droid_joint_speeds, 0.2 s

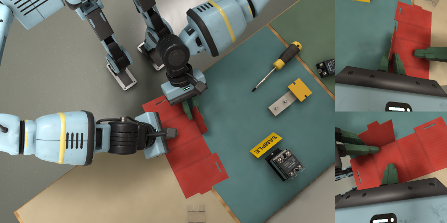R joints -55 132 57 106 -76 29 -24, 524 -157 17, 21 54 -81, 93 -36 1, 0. L joints 105 5 -101 100 -144 80 94, 513 -75 17, 64 -12 -76, -19 -98 0, 14. Torso joints 417. Base. Camera 611 -236 894, -16 12 -98, 60 80 0

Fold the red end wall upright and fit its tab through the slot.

[0.00, 0.00, 0.00, -0.01, 0.01, 0.00, -0.01, 1.00, -0.01, 0.00, -0.01, -0.01, -0.03, -0.01, 0.01, 0.87, 0.000, 0.000, 0.000, 0.00]
